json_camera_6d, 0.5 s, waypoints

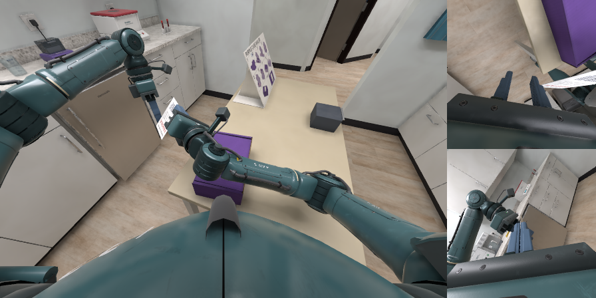R -126 -110 431, -48 -65 59, 62 22 75, 0. L -226 -112 524, 13 80 58, 48 46 -75, 36. Base. Head 0 49. Camera 1297, 0 -66 -75
{"right": {"position": [-0.126, -0.110, 0.431], "rotation": [0.618, -0.726, -0.302, 0.622, 0.217, 0.752], "gripper": 0.000}, "left": {"position": [-0.226, -0.112, 0.524], "rotation": [0.869, -0.376, 0.323, 0.478, 0.462, -0.747], "gripper": 0.036}, "base": [0.000, 0.000, 0.000], "head": [0.000, 0.848]}

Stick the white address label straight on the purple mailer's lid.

{"right": {"position": [-0.128, -0.098, 0.443], "rotation": [0.610, -0.732, -0.303, 0.626, 0.211, 0.751], "gripper": 0.000}, "left": {"position": [-0.226, -0.112, 0.524], "rotation": [0.869, -0.376, 0.323, 0.478, 0.462, -0.747], "gripper": 0.036}, "base": [0.000, 0.000, 0.000], "head": [0.002, 0.848]}
